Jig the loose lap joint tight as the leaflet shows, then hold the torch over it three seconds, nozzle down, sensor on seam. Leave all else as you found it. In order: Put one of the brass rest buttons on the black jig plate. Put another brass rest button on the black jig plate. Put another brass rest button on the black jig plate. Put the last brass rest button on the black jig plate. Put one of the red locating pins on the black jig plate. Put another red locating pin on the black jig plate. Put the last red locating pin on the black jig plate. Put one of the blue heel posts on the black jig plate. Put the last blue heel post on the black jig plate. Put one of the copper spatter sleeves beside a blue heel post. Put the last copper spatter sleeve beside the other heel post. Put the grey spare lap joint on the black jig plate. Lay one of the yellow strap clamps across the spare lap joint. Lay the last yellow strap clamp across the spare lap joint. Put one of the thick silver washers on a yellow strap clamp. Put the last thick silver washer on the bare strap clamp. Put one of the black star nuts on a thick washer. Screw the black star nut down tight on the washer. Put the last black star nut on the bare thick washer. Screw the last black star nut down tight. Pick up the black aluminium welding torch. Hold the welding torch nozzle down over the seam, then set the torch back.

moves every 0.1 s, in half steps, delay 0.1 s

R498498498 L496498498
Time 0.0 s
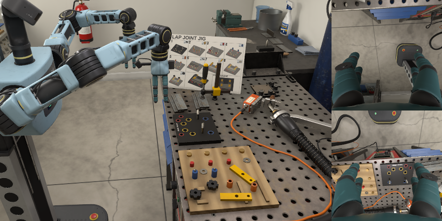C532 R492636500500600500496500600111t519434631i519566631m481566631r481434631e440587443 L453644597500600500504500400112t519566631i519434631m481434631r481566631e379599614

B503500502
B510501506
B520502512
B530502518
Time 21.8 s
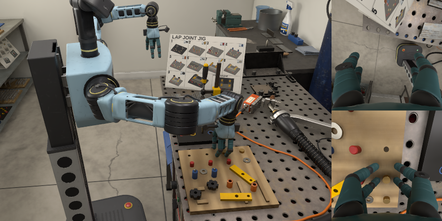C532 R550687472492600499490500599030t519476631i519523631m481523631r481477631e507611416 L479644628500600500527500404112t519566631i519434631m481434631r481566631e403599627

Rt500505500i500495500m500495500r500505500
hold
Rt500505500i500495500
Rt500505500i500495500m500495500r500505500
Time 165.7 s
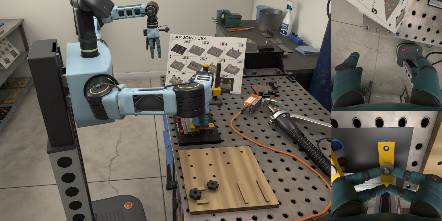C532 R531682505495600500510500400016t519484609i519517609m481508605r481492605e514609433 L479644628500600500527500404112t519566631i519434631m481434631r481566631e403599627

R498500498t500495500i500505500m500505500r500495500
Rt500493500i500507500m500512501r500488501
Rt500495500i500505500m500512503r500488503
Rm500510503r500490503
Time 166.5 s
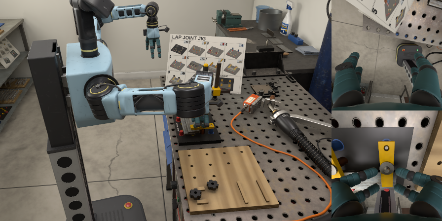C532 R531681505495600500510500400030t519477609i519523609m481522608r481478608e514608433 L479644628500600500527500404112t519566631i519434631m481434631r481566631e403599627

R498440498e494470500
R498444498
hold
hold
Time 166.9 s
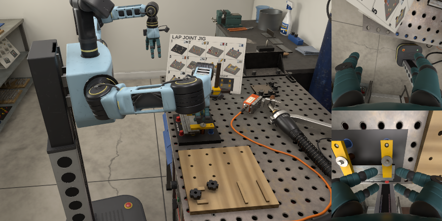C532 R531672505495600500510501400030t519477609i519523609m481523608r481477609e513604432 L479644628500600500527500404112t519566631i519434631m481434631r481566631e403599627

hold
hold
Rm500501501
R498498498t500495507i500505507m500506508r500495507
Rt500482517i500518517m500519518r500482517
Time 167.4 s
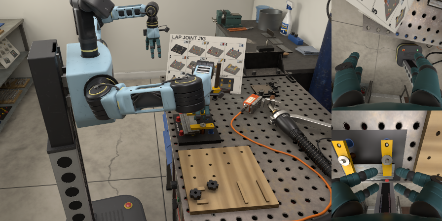C532 R531671505495600500510500400030t519477609i519523609m481523609r481477609e513603432 L479644628500600500527500404112t519566631i519434631m481434631r481566631e403599627

Rt500469521i500533521m500533521r500467521
Rt500467514i500533515m500532515r500467515
Ri500526506m500526506r500474506
Rt500488500
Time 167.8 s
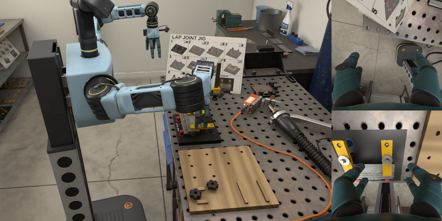C532 R531671505495600500510500400098t519441632i519556631m481556631r481444631e513603433 L479644628500600500527500404112t519566631i519434631m481434631r481566631e403599627

hold
hold
R501488484t500505500i500494500m500494500r500506500
R502480466500502500500t500512500i500488500m500488500r500512500
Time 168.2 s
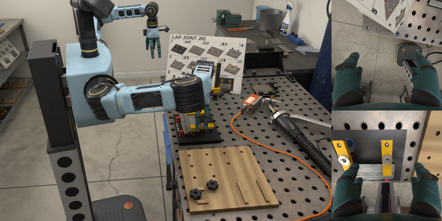C532 R531671505495600500510500400111t519434631i519566631m481566632r481434631e513603432 L479644628500600500527500404112t519566631i519434631m481434631r481566631e403599627

R501480438t500511500i500489500r500511500
R502488412500504498500t500511499i500489499m500490499r500510499
R503498390500504498500t500511499i500489499m500490499r500510499
R506504376498506498500t500512500i500489500m500490500r500511500
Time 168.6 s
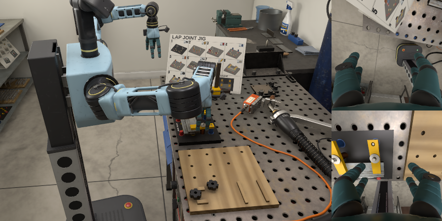C532 R532668495495600500508501400086t519449631i519551631m481552632r481448631e510603424 L479644628500600500527500404112t519566631i519434631m481434631r481566631e403599627

R506506370498506498500t500513500i500488500m500489500r500512500
R506506368498508498500t500513500i500488500m500489500r500512500
R504508368498508498500t500512500i500488500m500489500r500512500
R504508368498508498500t500505500i500488500m500489500r500512500e426528419
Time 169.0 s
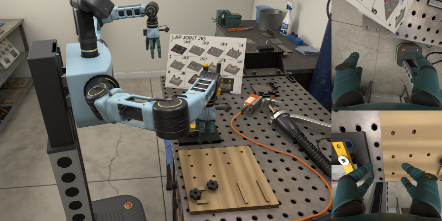C532 R533669473497600501504501400056t519465631i519538631m481540631r481462631e501607407 L479644628500600500527500404112t519566631i519434631m481434631r481566631e403599627

R504508366498508498500t500505500i500495500m500489500r500505500e421530426
R506508366498508498500t500504500i500495500m500495500r500505500e421530436
R504510366498506498500t500501500i500499500r500501500
R504510370498506498500t500503500i500493499m500494499r500507499
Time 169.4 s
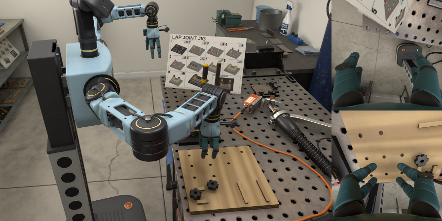C532 R535671450499600501500501400041t519472631i519530631m481530632r481470631e487612393 L479644628500600500527500404112t519566631i519434631m481434631r481566631e403599627

R504512378t500501500i500499500m500499500r500501500
R503514392498504498500t500504499i500495499m500494499r500506499
R502522420496504500500t499500500i500501500m500499500r500500501
R500528446t500499500m500501500r500499500
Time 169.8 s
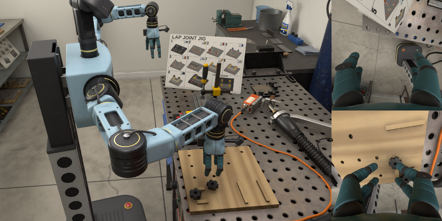C532 R536673431500600501497501400035t519474631i519526631m481526631r481474631e475618386 L479644628500600500527500404112t519566631i519434631m481434631r481566631e403599627

R501522472498502500500m500501500r500499500
R501512488m500501500r500499500
hold
hold
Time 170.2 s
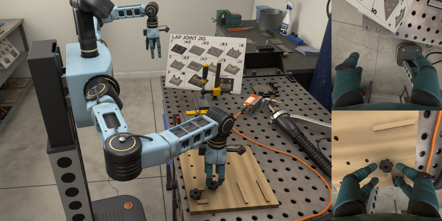C532 R536676426499600500496500400038t519473631i519527631m481527631r481473631e472620385 L479644628500600500527500404112t519566631i519434631m481434631r481566631e404599627

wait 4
R498498502
hold
hold
hold
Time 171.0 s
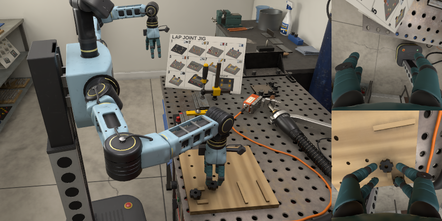C532 R536676426500600500496500400038t519473631i519527631m481527631r481473631e472620385 L479644628500600500527500404112t519566631i519434631m481434631r481566631e404599627

R498516500
R500530500
R500540500
R500540500
R498532500
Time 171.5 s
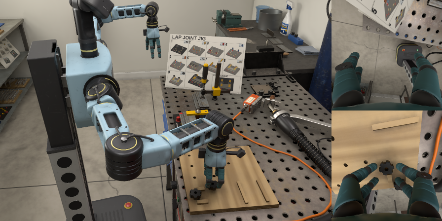C532 R536681426499600500496500400038t519473631i519527631m481527631r481473631e472620385 L479644628500600500527500404112t519566631i519434631m481434631r481566631e403599627

R498524500t500505500i500495500m500494500r500506500
Rt500511500i500489500m500488500r500512500
Rt500511500i500489500m500488500r500512500
Rt500503500i500498500m500498500r500502500
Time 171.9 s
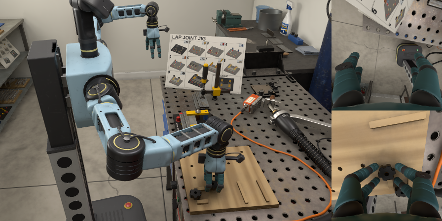C532 R536685426499600500496500400029t519478631i519523631m481522631r481478631e473620385 L479644628500600500527500404112t519566631i519434631m481434631r481566631e403599627

Rt500504498i500493497m500493497r500508497
Rt500509496i500485494m500485493r500515493
R498498500t500514494i500478491m500478490r500522490
R498486502t500512495i500481492r500519491
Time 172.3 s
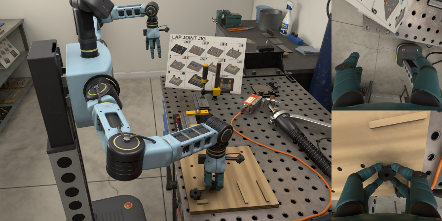C532 R536686426500600500496500400017t519483630i519517630m481516630r481485630e473620385 L479644628500600500527500404112t519566631i519434631m481434631r481566631e403599627

R498472508500498498500m500482492r500518492
R497462530500486498500t499511496
R497462558500468500500
R496468590500448500500
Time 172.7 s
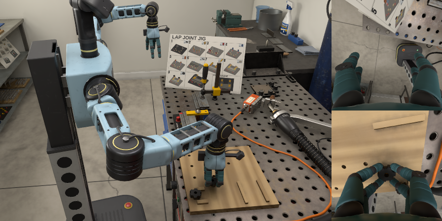C532 R536682428500600500498500400014t519485629i519515629m481514629r481486629e473620385 L479644628500600500527500404112t519566631i519434631m481434631r481566631e403599627

R497476612500432500500
R494480622500420500500e576462545
R494484624500416500500
R495482620500414500500
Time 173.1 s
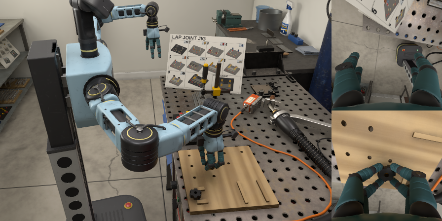C532 R536678445500600499533499406013t519485629i519514629m481514629r481487629e483615390 L479644628500600500527500404112t519566631i519434631m481434631r481566631e404599627

R495484616502414500500
R495484614502412502500
R495486612502412502500
R495484610502412500500
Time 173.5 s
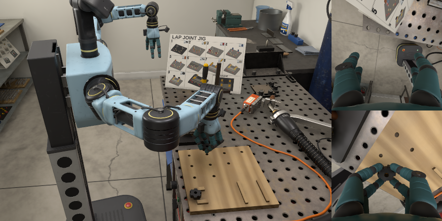C532 R535675465500600499575499434013t519485629i519514629m481514629r481487629e496609401 L479644628500600500527500404112t519566631i519434631m481434631r481566631e403599627

R495486608502412500500e556476583
R495484608502412500500i500485493r500515493
R497484610502412500500
R497484610502414500500
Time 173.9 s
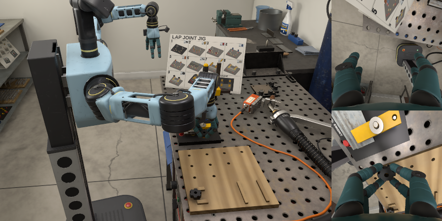C532 R535672484500600499598500480013t519485629i519514629m481514629r481488629e506605415 L479644628500600500527500404112t519566631i519434631m481434631r481566631e403599627

R497486612502414500500
R495484616502412500500
R495484620502412500500
R494484622502414500500
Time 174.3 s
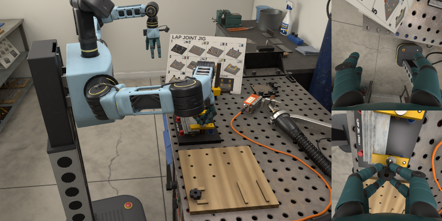C532 R534670503500600499595501531012t519485629i519513629m481514629r481488629e513604431 L479644628500600500527500404112t519566631i519434631m481434631r481566631e403599627

R496484622502418500500e511500615
R497490612504430500500
R498498594504444498500
R497512564502464498500t499512496i501487495m501482492r501513495
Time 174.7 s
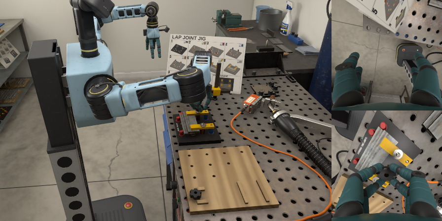C532 R533668524499600499570501572012t519485629i519513628m481514629r481488629e515604451 L479644628500600500527500404112t519566631i519434631m481434631r481566631e403599627

R498524534502480498500
R499522512
R500512502i501485494m501482492r501515493
hold
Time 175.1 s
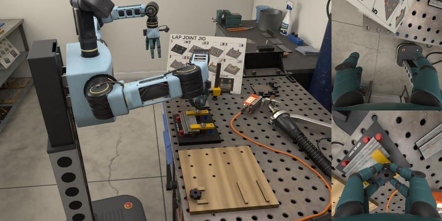C532 R533671533500600499557501582013t519485630i519514629m481514629r481487629e515607459 L479644628500600500527500404112t519566631i519434631m481434631r481566631e403599627

hold
Rt499511495i501483493m501482492r501516493
hold
hold
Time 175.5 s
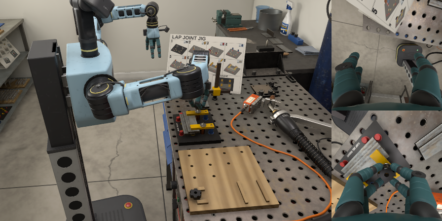C532 R533671533500600500557500582014t519485630i519515630m481514630r481486630e515607459 L479644628500600500527500404112t519566631i519434631m481434631r481566631e403599627

hold
R498498494
hold
Ri501482492m501482492r501517493
hold
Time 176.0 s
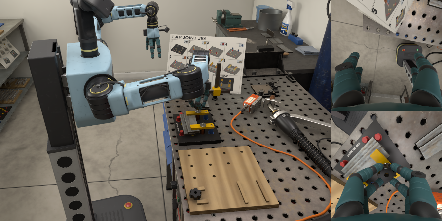C532 R533671533500600500557500582014t519485629i519515630m481514630r481486630e515607459 L479644628500600500527500404112t519566631i519434631m481434631r481566631e403599627

hold
R500502498500472500500
R502504500500450500500i501482492m501483492r501518492
R502508500500452500500
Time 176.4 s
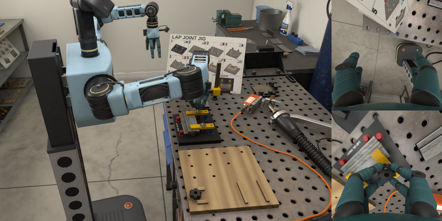C532 R533671533500600500550500587014t519485629i519515630m481514630r481486630e515607459 L479644628500600500527500404112t519566631i519434631m481434631r481566631e403599627

R500510498
R498510498
R498508496i501482492m501483492r501517492
hold
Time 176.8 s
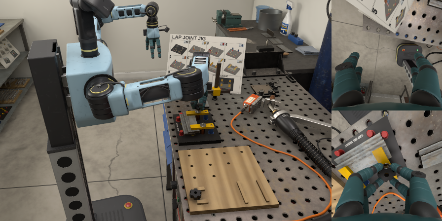C532 R534673533500600500535500594014t519485629i519515630m481514630r481486630e515609459 L479644628500600500527500404112t519566631i519434631m481434631r481566631e403599627

R498502498502508500500i501482492m501483492r501518492
R498502498500546500500i501482492m501483492r501517492
R498502498500590500500i501482492m501483492r501517492
R498502498500622500500i501482492m501483492r501517492
